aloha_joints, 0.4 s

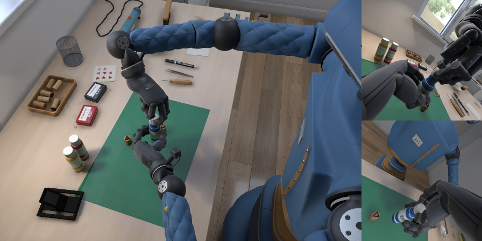R joints 97 5 -72 44 119 -105 -113, 576 -16 173, 2 24 -97, -91 41 8, 21, tips 17 27 124, 25 65 124, 6 64 124, -14 43 57. L joints 67 40 -79 107 11 -19 131, 579 -6 107, 2 -94 -33, -100 -2 -1, 30, tips 18 -22 124, 25 -68 125, 6 -68 124, -14 -43 56. Torso joints 231. Camera 369 458 863, 15 -56 -81, -97 -25 -1
[1.173, 0.699, -1.373, 1.862, 0.196, -0.325, 2.286, 0.31, 0.018, -0.022, 0.124, 0.025, -0.068, 0.125, 0.006, -0.068, 0.124, -0.014, -0.043, 0.056, 1.702, 0.079, -1.263, 0.761, 2.071, -1.839, -1.968, 0.22, 0.017, 0.027, 0.124, 0.025, 0.065, 0.124, 0.006, 0.064, 0.124, -0.014, 0.043, 0.057, 0.231]

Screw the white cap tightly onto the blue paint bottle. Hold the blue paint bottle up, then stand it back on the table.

[1.348, 0.723, -1.527, 1.901, 0.266, -0.413, 2.268, 0.16, 0.019, -0.033, 0.122, 0.025, -0.063, 0.124, 0.006, -0.063, 0.123, -0.013, -0.043, 0.056, 1.691, 0.078, -1.265, 0.761, 2.065, -1.831, -1.974, 0.06, 0.018, 0.037, 0.122, 0.025, 0.060, 0.124, 0.006, 0.059, 0.122, -0.013, 0.043, 0.057, 0.232]
